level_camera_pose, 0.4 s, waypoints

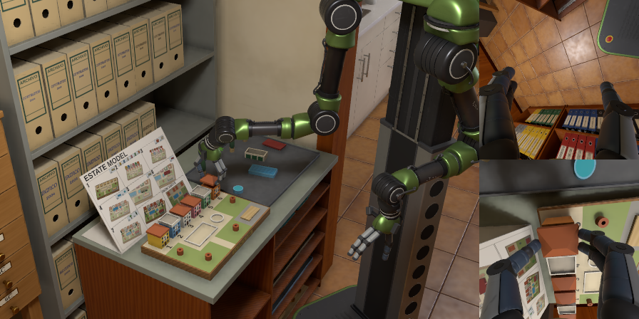R -106 1200 1846, 0 100 1, 86 0 -50, 55, tips 0 -36 145, 12 36 147, -12 36 147. L 401 1172 1371, -38 90 -22, 79 43 44, 126, tips 0 75 145, 12 -74 147, -12 -74 147. Base. Camera 2095, 0 52 85, 100 0 0
R473800711500600501586500450055t500500500i500500500m500500500 L600793593462590478579543544126t500500500i500500500m500500500 B500500500

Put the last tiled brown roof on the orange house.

R473802711500600500587500450041t500512498i500490499m500490499
